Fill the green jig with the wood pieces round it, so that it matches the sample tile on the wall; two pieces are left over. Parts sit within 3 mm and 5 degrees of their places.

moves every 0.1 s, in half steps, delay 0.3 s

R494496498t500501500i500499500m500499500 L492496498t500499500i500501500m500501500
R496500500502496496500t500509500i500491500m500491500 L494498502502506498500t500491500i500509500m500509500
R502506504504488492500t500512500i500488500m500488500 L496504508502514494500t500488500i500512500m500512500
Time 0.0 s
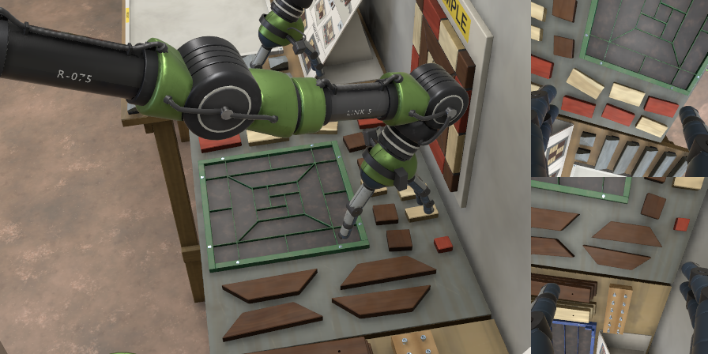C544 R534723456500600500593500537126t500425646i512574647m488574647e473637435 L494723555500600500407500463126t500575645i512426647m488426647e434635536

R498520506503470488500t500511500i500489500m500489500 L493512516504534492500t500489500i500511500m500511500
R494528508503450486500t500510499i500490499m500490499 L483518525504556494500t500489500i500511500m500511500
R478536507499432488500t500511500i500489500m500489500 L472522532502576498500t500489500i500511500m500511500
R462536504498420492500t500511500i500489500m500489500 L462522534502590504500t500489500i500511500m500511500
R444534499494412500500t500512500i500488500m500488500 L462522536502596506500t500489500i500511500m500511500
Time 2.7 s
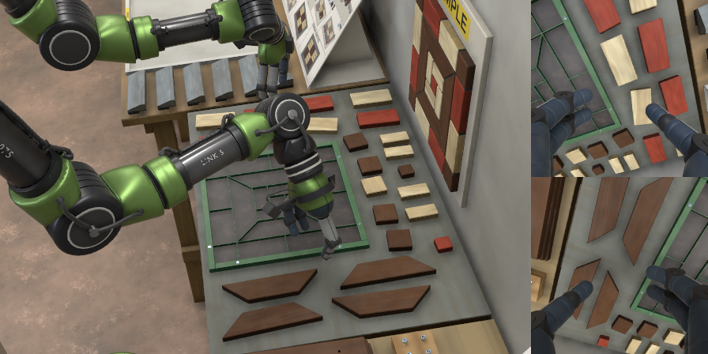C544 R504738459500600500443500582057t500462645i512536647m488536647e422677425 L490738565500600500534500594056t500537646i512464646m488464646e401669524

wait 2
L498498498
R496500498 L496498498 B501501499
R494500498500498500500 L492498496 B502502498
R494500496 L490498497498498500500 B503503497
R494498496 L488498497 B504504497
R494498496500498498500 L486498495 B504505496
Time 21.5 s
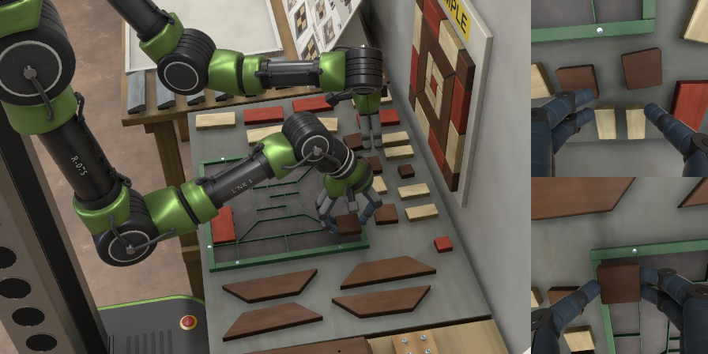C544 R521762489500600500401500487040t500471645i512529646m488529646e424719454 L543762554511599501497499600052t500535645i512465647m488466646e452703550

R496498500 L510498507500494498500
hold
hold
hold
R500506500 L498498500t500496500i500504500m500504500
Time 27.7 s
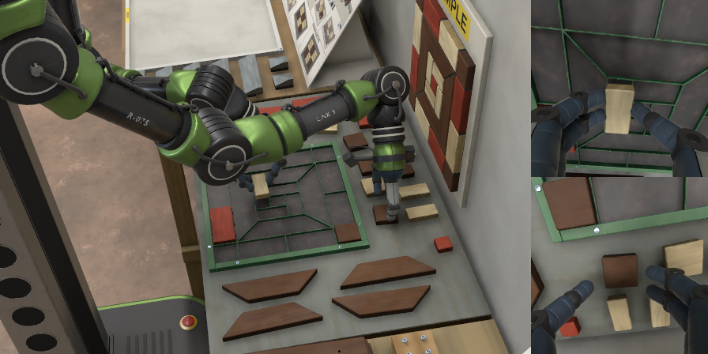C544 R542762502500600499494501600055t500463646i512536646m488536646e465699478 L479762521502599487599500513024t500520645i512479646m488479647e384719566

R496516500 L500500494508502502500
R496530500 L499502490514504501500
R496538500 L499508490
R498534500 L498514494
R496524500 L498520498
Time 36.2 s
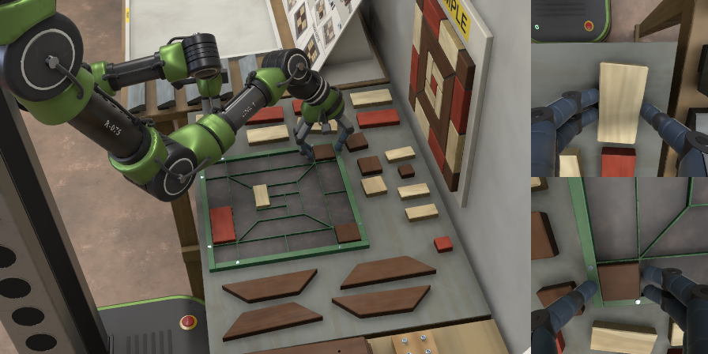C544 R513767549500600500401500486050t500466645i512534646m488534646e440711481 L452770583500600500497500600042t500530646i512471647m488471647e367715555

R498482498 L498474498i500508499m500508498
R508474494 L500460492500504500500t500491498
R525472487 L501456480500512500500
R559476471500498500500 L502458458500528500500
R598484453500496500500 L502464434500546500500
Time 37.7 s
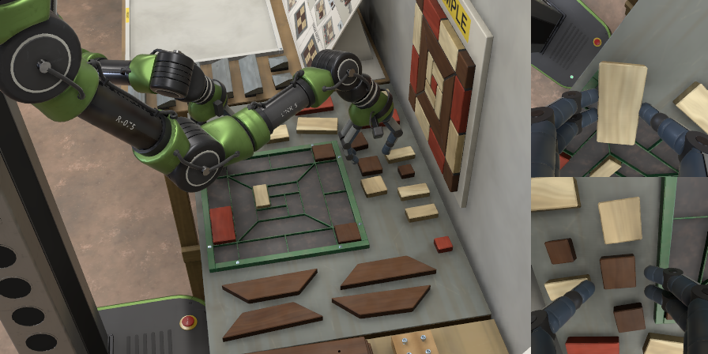C544 R537762538500600500401500483053t500465645i512534646m488534646e452706481 L455759543500600501582499557040t500528645i512471647m488471647e369714578

R498498498 L501512448498536498500
L501506474498518498500
L499502490
L500500496498502500500
hold
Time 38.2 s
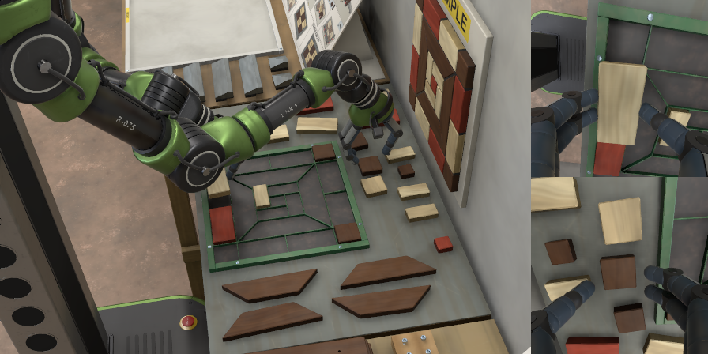C544 R537762538500600500401500483053t500465645i512534646m488534646e452706481 L456761524500600501599500517040t500528645i512471647m488471647e376715579

hold
R500514498 L498506500
R500528498 L498512502
R500538498 L498518502500502500500
R500534498 L498520500
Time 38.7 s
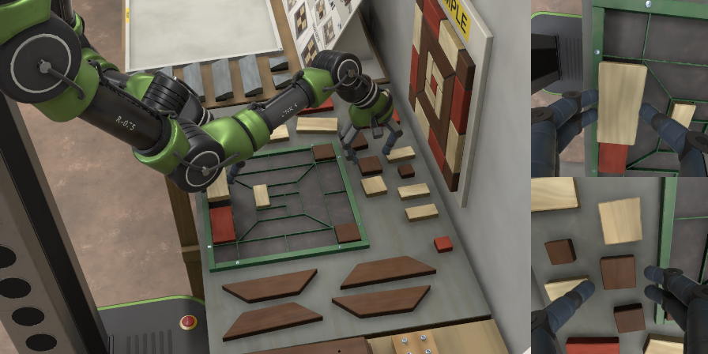C544 R537762538500600500401500483053t500465645i512534646m488534646e452706481 L456762523500600500599500514040t500528645i512471647m488471647e376715579

R498522498 L498520498
R498510498 L498516498
hold
hold
hold
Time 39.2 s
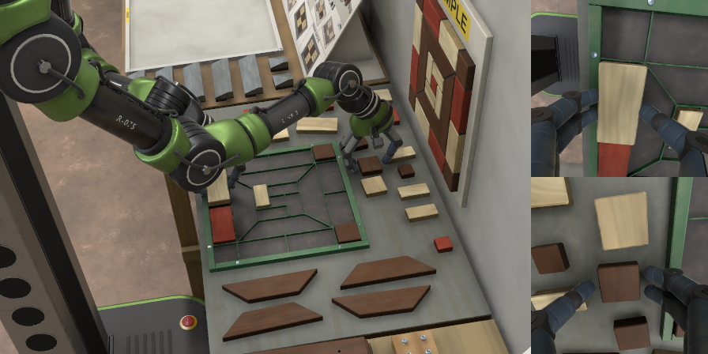C544 R537769538500600500401500483053t500465645i512534646m488534646e452705481 L456766523500600500599500513040t500528645i512471647m488471647e375715579

Rt500504500i500495500m500495500 Lt500496499i500504499m500504499
Lt500499500i500500501m500500501
Rt500505500 Lt500501500i500498500m500498500
Rt500504500i500495500m500495500 Lt500502500i500497500m500497500
Rt500504500i500495500m500495500 Lt500504500i500495500m500496500
Rt500499500 Lt500506500i500493500m500493500
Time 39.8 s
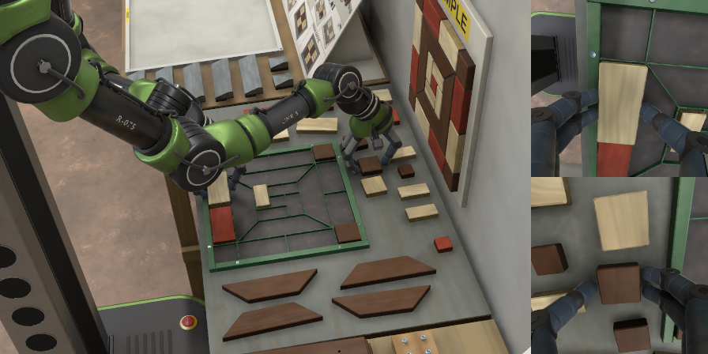C544 R537769538500600500401500483045t500468645i512530646m488530646e452705481 L456767523500600500599500513042t500530645i512471647m488471647e375715579

Rt500502500i500499500m500499500 Lt500506500i500493500m500493500
Rt500507499i500497499m500497499 Li500493500m500493500
Rt500512498i500495499m500495499 Lm500495500
Ri500494498m500494498 Li500496500m500496500
R498490500i500492498m500492498 L498494498i500501500m500501500
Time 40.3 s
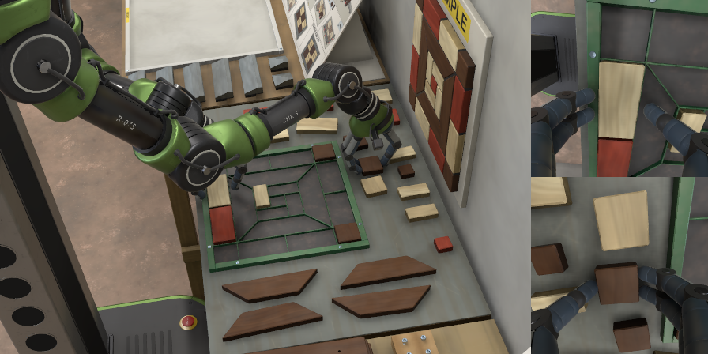C544 R537769538500600500401500483042t500469645i512528647m488528647e452705481 L456767523500600500599500513055t500536645i512464646m488464647e375715579

R498474500i500491498 L498484498
R494464496 L502474506500494500500
R487460491 L507472518500486500500i500502500m500502500
R471466478 L516474541500470500500
R454472464 L526480569500452500500
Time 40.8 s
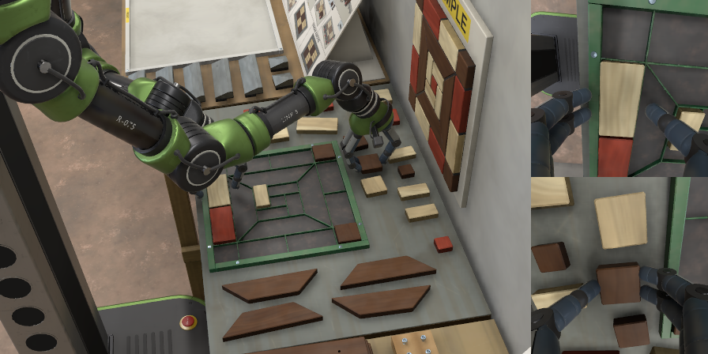C544 R537767538500600500401500484040t500471645i512528646m488528646e452705481 L456766523500600500599500513057t500537645i512463647m488463647e375715579

R433478449 L535486596502434500500
R416482436 L542490612502420500500
R402486425500502500500 L547492622502414500500
R391492418 L549494626502412500500
R383496412 L547498628502410500500
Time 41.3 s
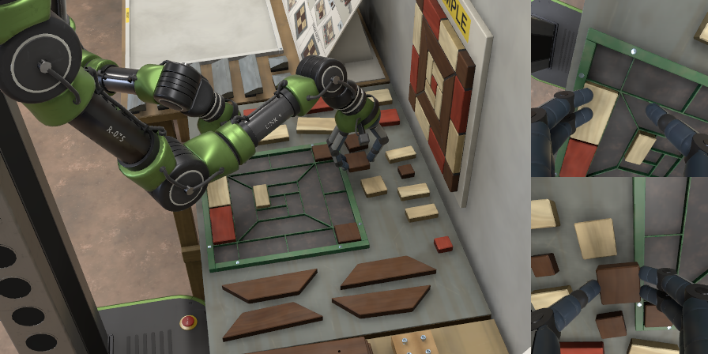C544 R526760529500600500401500483040t500471645i512528646m488528646e441713472 L463761540500600499586501551056t500537645i512464647m488464647e372716572

R377500408 L547500628504410500500
R375500407500502502500 L547504626504412500500
R375500407 L547506622504416500500
R375500407 L540508604504428500500
R375502407 L530506580504444500500
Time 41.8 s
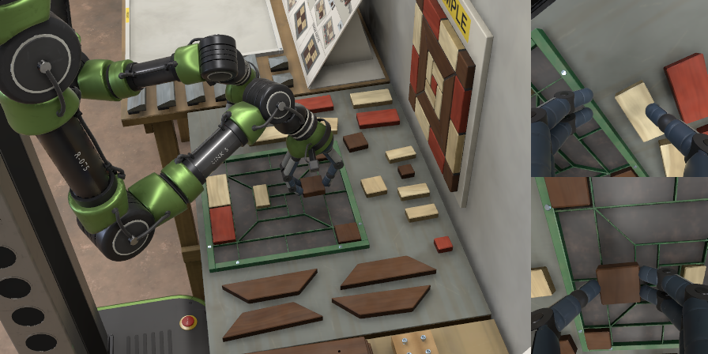C544 R500759510501600501401501485040t500471645i512528646m488528646e417720453 L473761569500600499534501594056t500537645i512464647m488464647e383719560

R377506410498502500500 L519504551502464500500
R381512414 L507500526502482500500
R398516425
R423514442
R452510465
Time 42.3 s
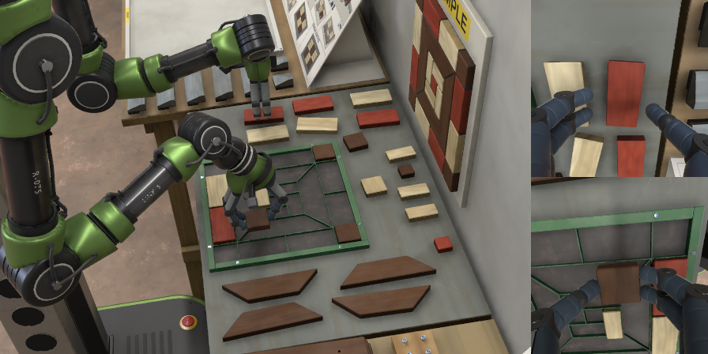C544 R472760489501600500401501486040t500471645i512528646m488528646e391715429 L480762585500600499495501600056t500537645i512464647m488464647e396720558

R477504483
hold
hold
hold
hold
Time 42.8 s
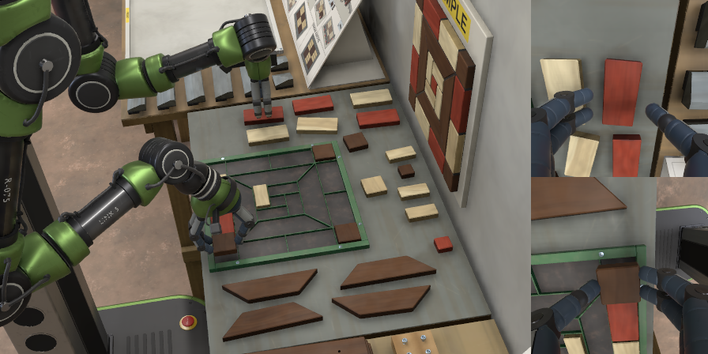C544 R462762481501600500401501486040t500471645i512528646m488528646e381710419 L480762586500600500494500600056t500537645i512464647m488464647e396720558

hold
R498500500
hold
R498502500
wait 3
R500504502 L498516500
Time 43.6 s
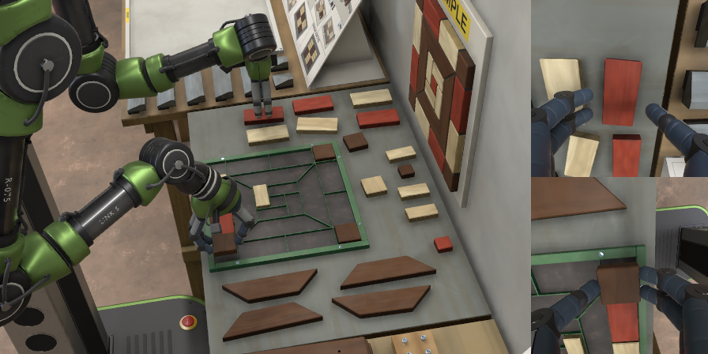C544 R462762481500600500401500486040t500471645i512528646m488528646e381710420 L480762586500600500494500600056t500537645i512464647m488464647e396720558

R500512504500502500500 L498532500
R500518504 L496540500
R498520502 L498536500
R498518500 L498524500
R498514500
hold
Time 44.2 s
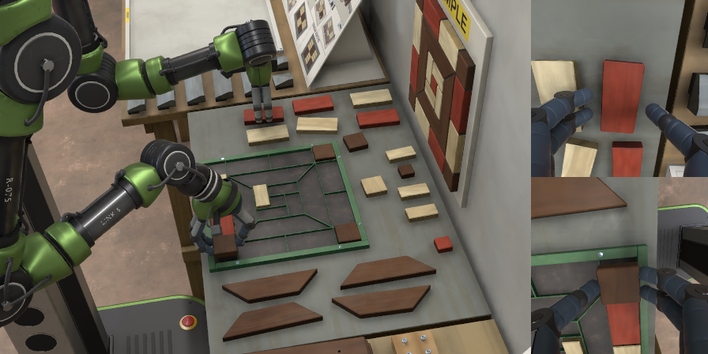C544 R462764482500600500401500487040t500471645i512528646m488528646e382710420 L480766586500600500494500600056t500537645i512464647m488464647e396720558

hold
hold
Rt500507498i500494499m500494499 Lt500496500i500504500m500504500
Rt500503500i500498500m500498500 Lt500495500i500505500m500505500
Rt500499500i500501500m500501500 Li500505500m500505500
Rt500498500i500502500m500502500 Lt500495500i500505500m500505500
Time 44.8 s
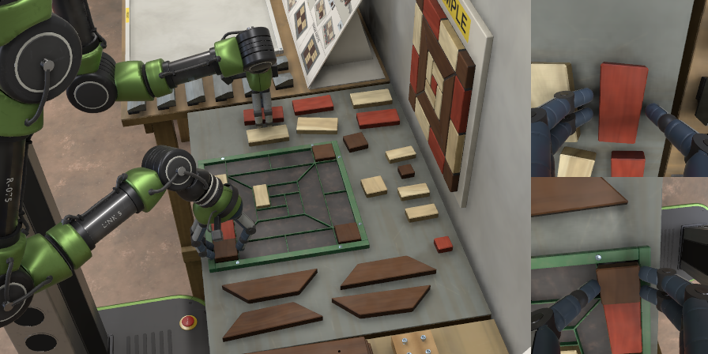C544 R462767482500600500401500487040t500471645i512528646m488528646e382710420 L480770586500600500494500600055t500537645i512464647m488464647e395720558

Rt500497500i500503500m500503500 Lt500495500i500505500m500505500
Rt500496500i500504500m500504500 Li500505500m500505500
Rt500494500i500506500m500505500 Lt500501500i500505500m500505500
Rm500505500 Lt500498499i500502499m500502499
Lt500493499i500504499m500504499
